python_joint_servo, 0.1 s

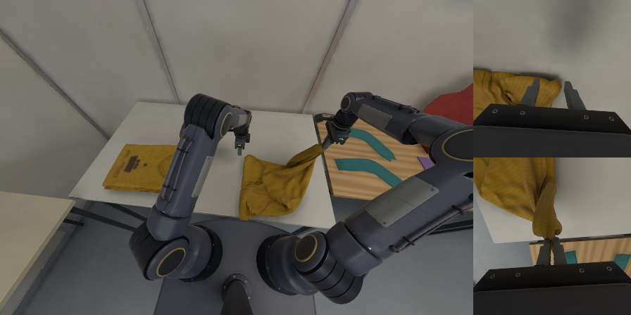R joints 29 35 28 81 -38 70 -81, 520 -345 239, 0 0 -100, 100 -1 0, 5. L joints -32 64 -26 74 5 51 -75, 553 37 114, 0 1 -100, 100 0 0, 45. Torso joints 594. Base. Head 6 56. Camera 44 5 795, 55 6 -83, 10 -100 0
right.servo_j([0.512, 0.609, 0.484, 1.416, -0.668, 1.215, -1.414])
right.gripper.move(0.005)
left.servo_j([-0.557, 1.123, -0.446, 1.299, 0.081, 0.885, -1.302])
left.gripper.move(0.045)
torso.move(0.594)
base.move(0.000, 0.000, 0.000)
head.move(0.099, 0.979)

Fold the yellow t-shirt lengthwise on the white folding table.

right.servo_j([0.512, 0.609, 0.485, 1.417, -0.668, 1.216, -1.416])
right.gripper.move(0.000)
left.servo_j([-0.580, 1.212, -0.425, 1.219, 0.090, 0.886, -1.245])
